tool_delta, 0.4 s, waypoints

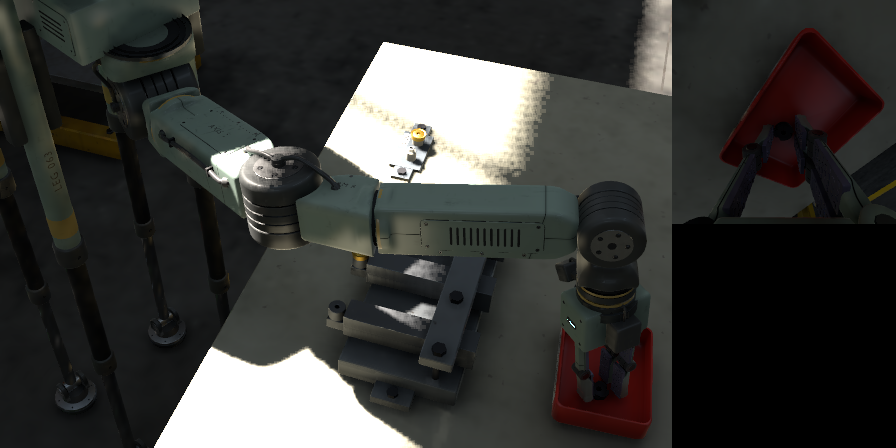R 319 869 617, 14 98 -10, 93 -10 36, 27. Base. Camera 895, 0 70 72, 100 0 0

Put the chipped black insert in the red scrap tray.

R499500495500500500504 B500500500
